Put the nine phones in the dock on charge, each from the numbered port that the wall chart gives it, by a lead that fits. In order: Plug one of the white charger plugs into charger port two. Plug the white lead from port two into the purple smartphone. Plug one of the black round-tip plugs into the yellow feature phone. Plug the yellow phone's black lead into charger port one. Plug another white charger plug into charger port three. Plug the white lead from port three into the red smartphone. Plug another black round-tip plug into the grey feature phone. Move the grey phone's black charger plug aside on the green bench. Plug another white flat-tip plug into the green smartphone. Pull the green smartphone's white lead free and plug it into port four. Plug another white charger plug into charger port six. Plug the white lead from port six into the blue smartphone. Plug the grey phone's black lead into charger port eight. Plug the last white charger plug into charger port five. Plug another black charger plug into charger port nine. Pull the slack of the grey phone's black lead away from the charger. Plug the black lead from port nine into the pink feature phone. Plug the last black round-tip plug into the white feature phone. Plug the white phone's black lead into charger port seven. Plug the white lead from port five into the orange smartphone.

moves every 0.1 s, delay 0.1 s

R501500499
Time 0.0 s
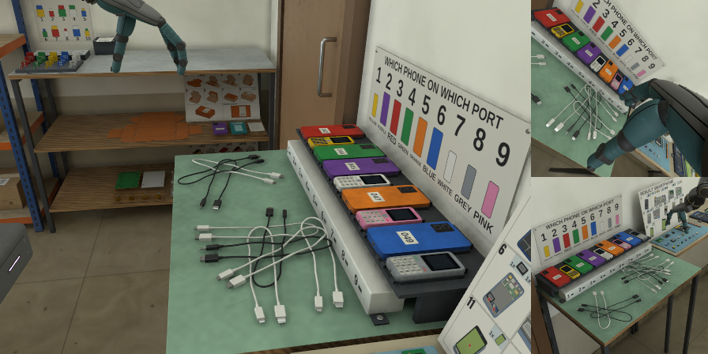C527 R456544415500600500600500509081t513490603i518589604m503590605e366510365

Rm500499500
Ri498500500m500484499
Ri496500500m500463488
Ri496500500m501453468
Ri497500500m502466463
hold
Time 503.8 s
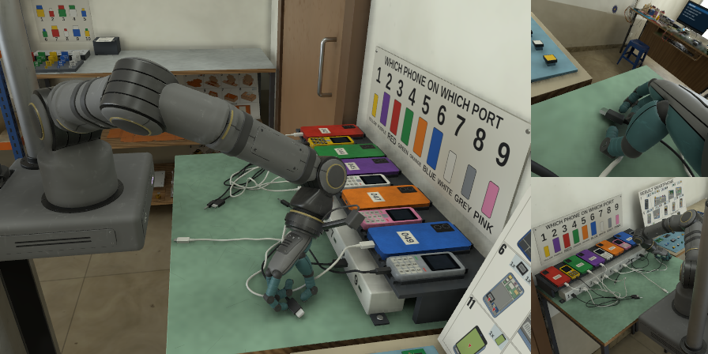C527 R514628376520593468416500445015t515520591i514558592m505537562e459548389

hold
hold
hold
hold
hold
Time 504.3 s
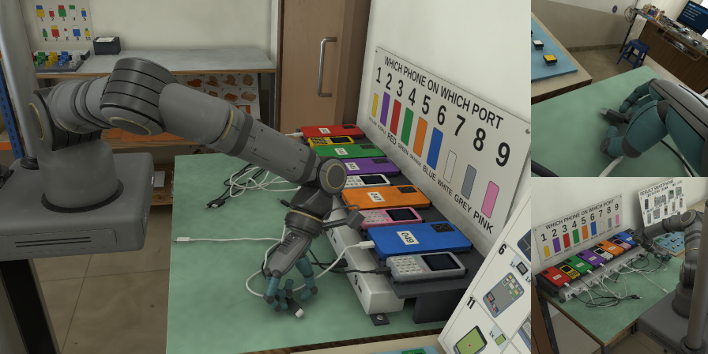C527 R514628376520593468416500445015t515520591i514558592m505537562e459548389

hold
hold
hold
hold
hold
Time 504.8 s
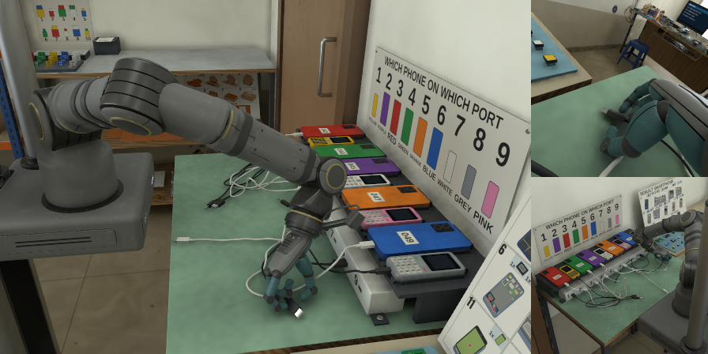C527 R514628376520593468416500445015t515520591i514558592m505537562e459548389

hold
hold
hold
hold
hold
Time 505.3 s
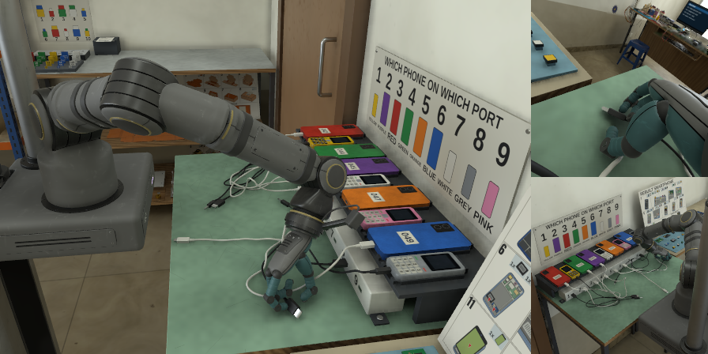C527 R514628376520593468416500445015t515520591i514558592m505537562e459548389

hold
R500498500504500493500
R500497499509501487500t500502500i501497500
R498495498512501482500t500504500i501495500
R497495497513500481500t500504500
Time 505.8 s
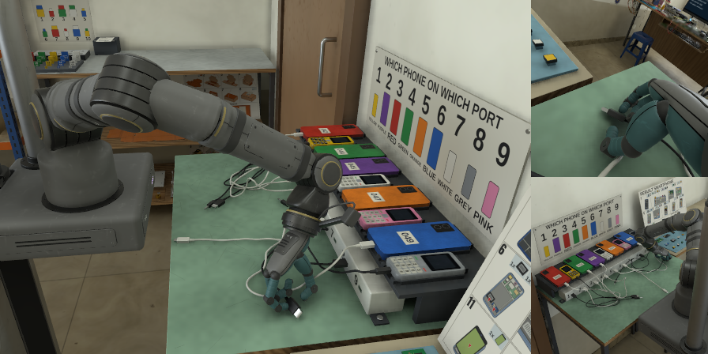C527 R514627376531592475417513446012t515522591i515556592m505537562e454545386

R496495497512500482500t500504500
R495496497511500483500t500501500
R496498498508500487500t500500499i500497499m500500499
R496500498505500492500i500499500m499500500
R498501498502500497500i500499500m499500500
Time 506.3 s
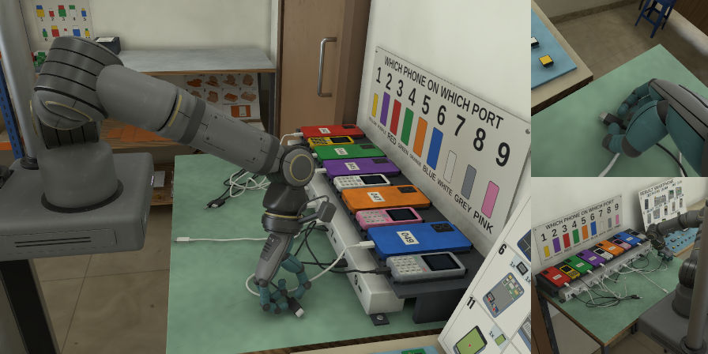C527 R513626375550586487422537449008t515524590i515552591m505537562e443540380

R499502499500500501500t500501500i500501500m500500501
R501502500499500503500
R502503501497500505500
R503503502496500507500
R503503503495500508500
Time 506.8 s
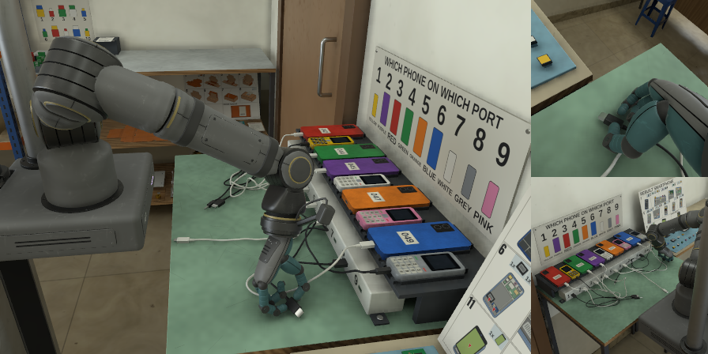C527 R513627375546587485421533449007t515525590i515553591m505537563e445541381

R504503503494500508500
R504503503494500508500
R504503503494500509500
R504503502494500510500e519513509
R503503502493500511500
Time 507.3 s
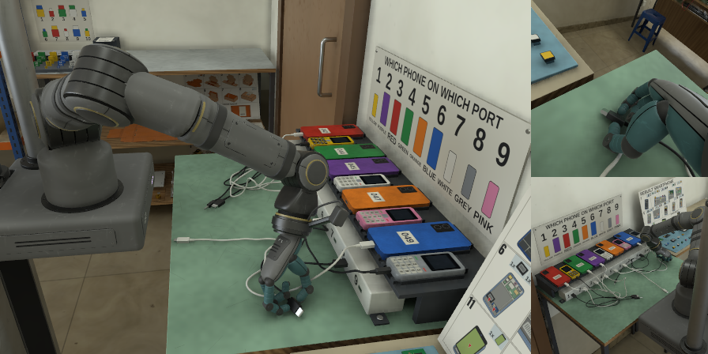C527 R514629376535591478418519447007t515525590i515553591m505537563e452544384

R502503502493500510500
R501502501495500507500
R501501501497500504500
R500500500
hold
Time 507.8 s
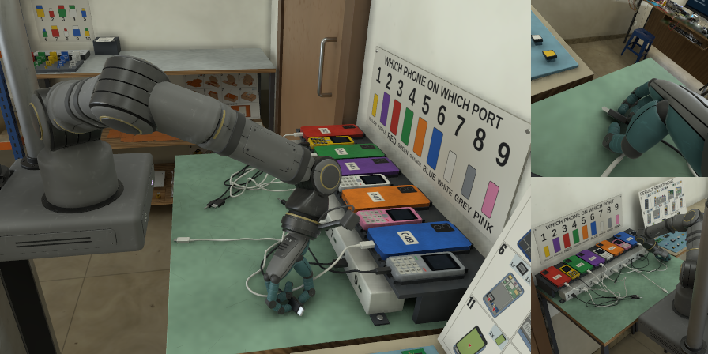C527 R514629376527592472416508446007t515525590i515553591m505537563e457547387

hold
hold
hold
R502497501504500495500
R503495503507501489500m500500499
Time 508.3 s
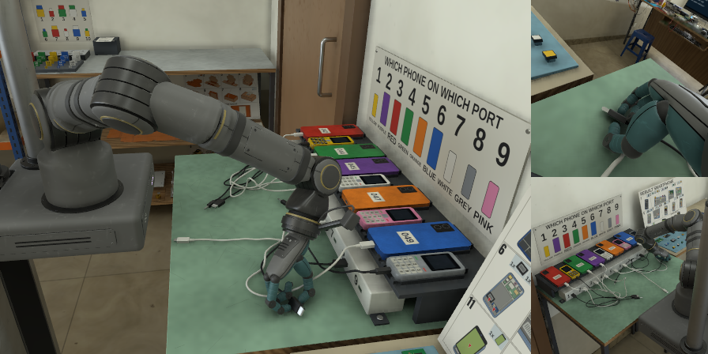C527 R515629376527592473417509446007t515525590i515553591m505537563e457547387

R502493502510501485500
R500492500510501484500t500502500i500498500
R497493498510500484500
R496495497509500486500m500500501
R496497497507500490500
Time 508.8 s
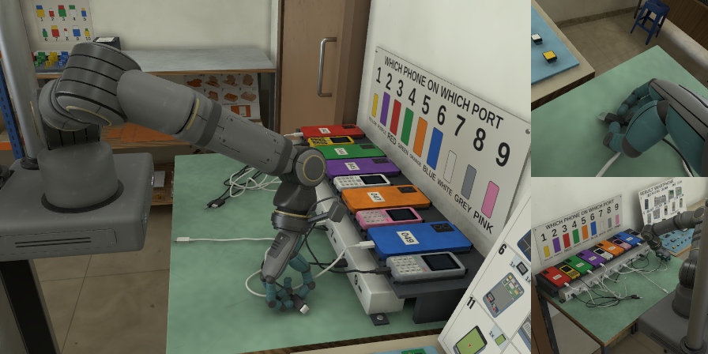C527 R515627377546587485421533449006t515526590i515552592m505536562e447541381

R497499498t500503499i500497499m500500499
R498501499501500499500t501505497i501494497m500500497
R500502500499500502500
R501503501498500504500t500506497m500500497
R503503502497500505500t500506498m500500497
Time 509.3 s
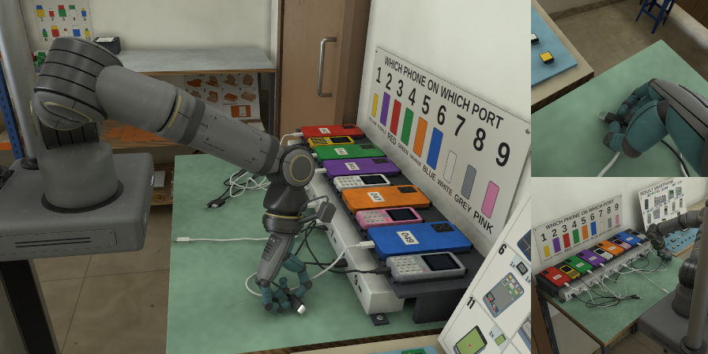C527 R514627376549586487421537450006t515526590i515552591m505537559e445541380

R504503502496500506500
R504503503495500508500m500500497
R504503503494500509500
R504503503493500510500
R504503502493500510500m500500498
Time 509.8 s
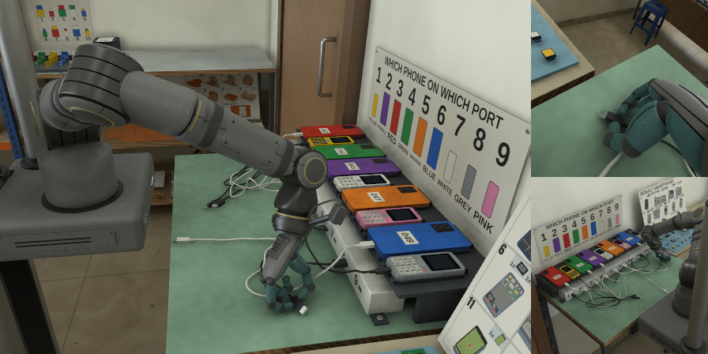C527 R515628377539590481418524448005t515526590i515552591m505537555e451543384

R503503502493500510500
R503503502494500509500
R502503502495500509500i501495499m500501499
R502503502496500507500
R502504501496500506500
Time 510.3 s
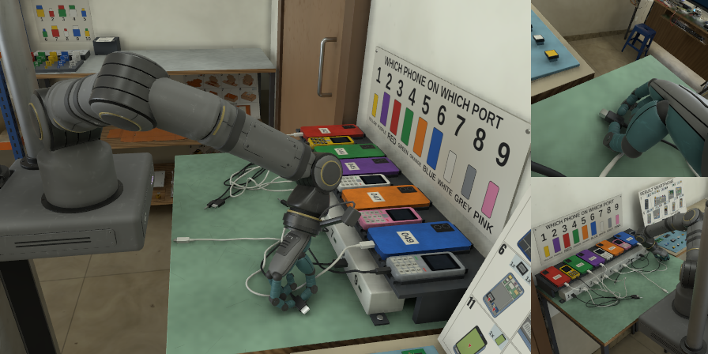C527 R516629377527592473416509447006t515526591i516551590m505537553e458547388

hold
hold
R501503501
hold
hold
R501501501501500500500
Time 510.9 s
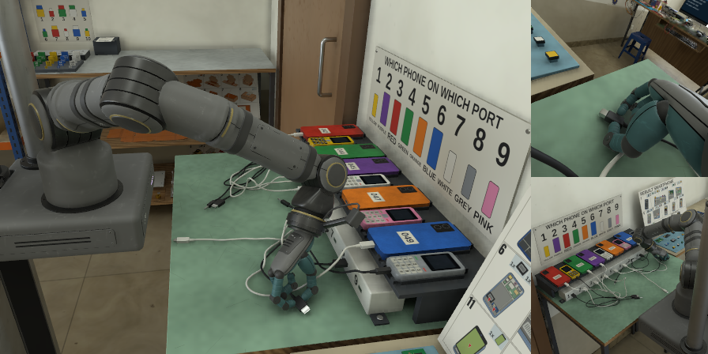C527 R516629377524592470416505447006t515526591i516551590m505538553e459548389

R502499501502500498500t500503498i500498500m500499504e497501496
R502498501504500495500t500500499i499501501m500500505
R502497501505500492500t500499500i499502501m500499507
R500496500507500489500m500500506
R497494498508501487500
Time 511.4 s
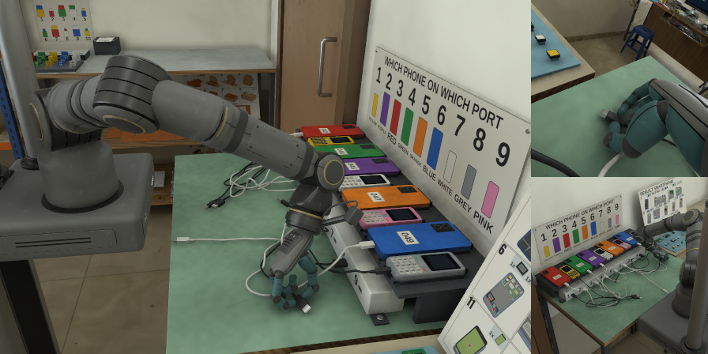C527 R516628378531592475416514447007t515526590i515553592m505536560e456546387

R494493496509500486500
R492493494508500487500
R490494493506500490500
R490495492504500493500
R491498493
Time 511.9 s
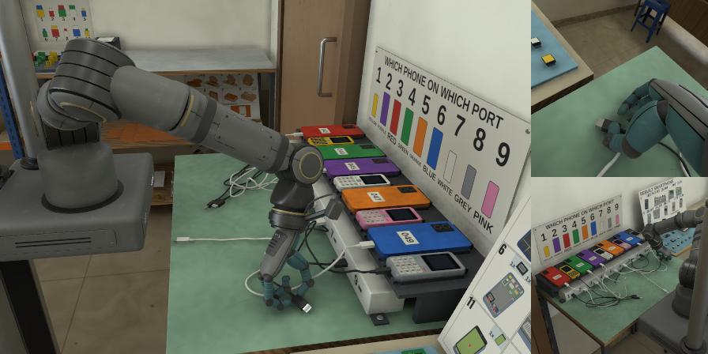C527 R514625376546588484420532450007t515525590i515554592m505537562e446540381

R494499495
R496500497
hold
hold
hold
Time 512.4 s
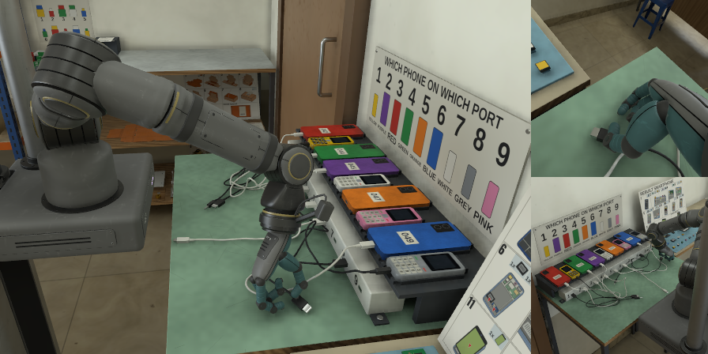C527 R512625375547587485420534450007t515525590i515554592m505537562e443539381

hold
R503501502498494504500
R506502504496490507500
R508503506495490507500
R509505506496494505500
R508505506497497504500
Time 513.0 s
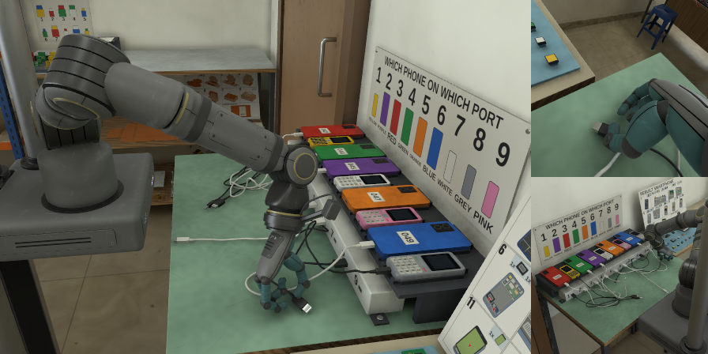C527 R514626376542589485424526441007t515525590i515554592m505537562e447540382

R507505505497499504500
R506504505495500506500
R505505504494500508500
R505504503494500508500
R504503503495500507500
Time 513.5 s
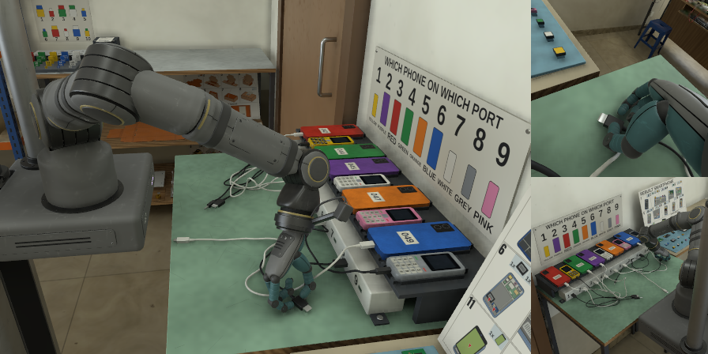C527 R516628378535592480422516439007t515526590i515554592m505537562e454544386

R503503502494500507500
R502504502493500508500t499502501i500497500
R502504501493500509500t499503501i500495500
R502504501494500508500i501495500
R501504500496500506500i500500499
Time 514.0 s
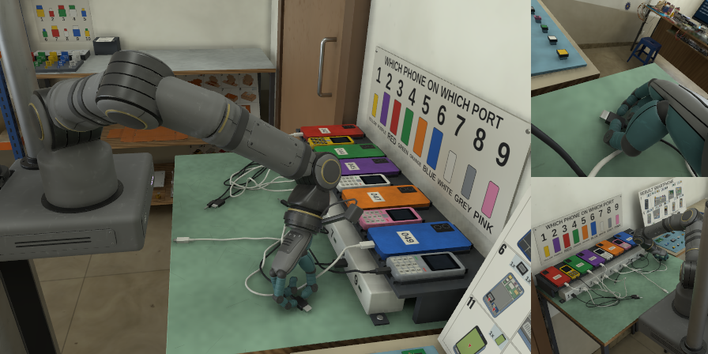C527 R516628378525593472421502438002t516529589i515552593m505537562e459547390

hold
Rt499500502
Rt499500503
hold
Rt499501502
Ri500499500
hold
R499504499500499500500t498488503i500503499
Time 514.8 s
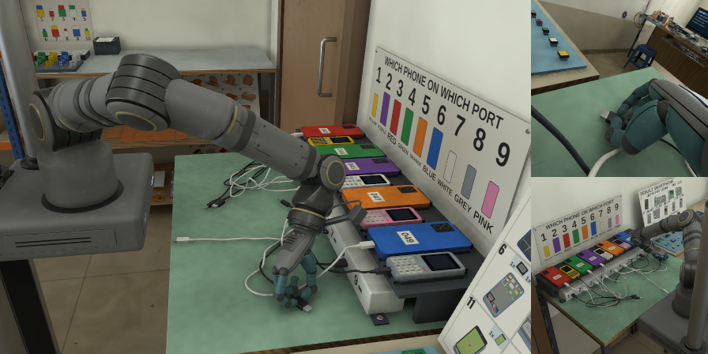C527 R517628378522593470421499438000t516532588i515553592m505537562e461548391

R498503500501498500500t497486504i499504500e497501495
R498503501501497499500t497485503
Rt497488503i500501500
R499504500t497492502
R500502500t500502500
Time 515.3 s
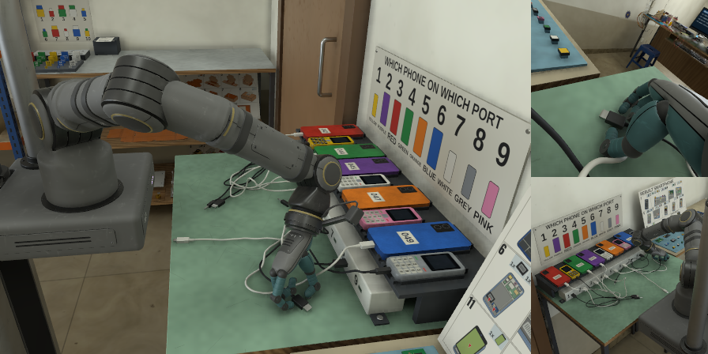C527 R516629378524593471423500436018t513517591i514557592m505537562e460547390

R500502500t501505498
Rt501506498
Rt500504500i500495500
Rt500503501
Rt500503501
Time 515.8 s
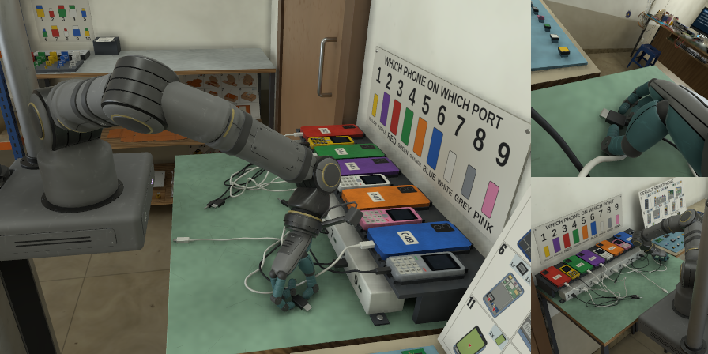C527 R516630378524593471423500436010t514523590i515553591m505537562e460548390

Rt500503500i500495500
Rt500503500i501495500
Rt500503500i501495500
Rt500501499i500498499
Rt500505498i500495497m500500498
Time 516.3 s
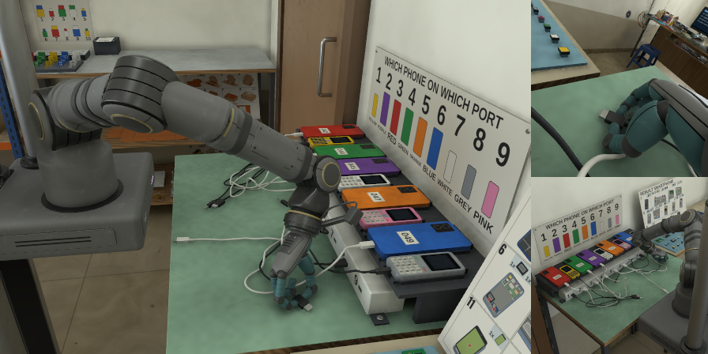C527 R516629378524593471423500436006t515525591i515550592m505537562e460548390

Rt500507497i501493496m500500497
Rt500506498i501494497
Rt500505499i501495498m500500497
Rt500503499i500497499
Ri501496498m500500497
Rt500504499i501495498
